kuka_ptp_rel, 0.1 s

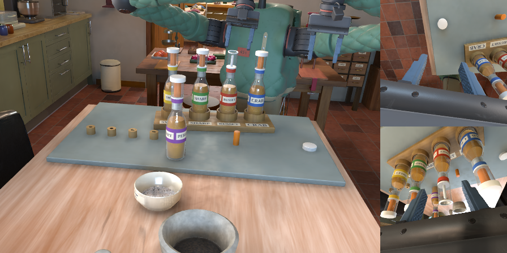R joints 110 27 -82 120 -94 96 82, 633 46 1216, 46 2 -89, -15 99 -6, 66. L joints 114 56 -91 102 -72 105 -131, 730 334 1227, 0 -1 -100, 0 -100 1, 60. Torso joints 610. Base. Camera 1882 359 1449, -86 -33 -40, -37 93 4

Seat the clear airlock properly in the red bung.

R: PTP_REL {A1 -0.24, A2 -0.69, A3 0.70, A4 -3.19, A5 3.58, A6 1.18, A7 -3.38}
R: GRIP(25.6)
